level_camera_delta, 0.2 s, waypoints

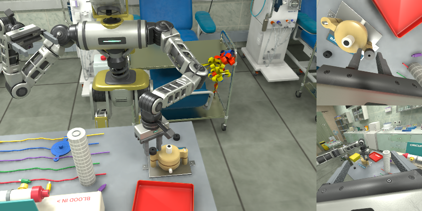R -422 468 956, 77 13 -63, -63 -1 -78, 110. L -32 774 747, 0 100 0, -87 0 -50, 39. Camera 867, -1 61 79, 100 2 0

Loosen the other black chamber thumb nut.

R500500500500500500500 L500500500500560500500
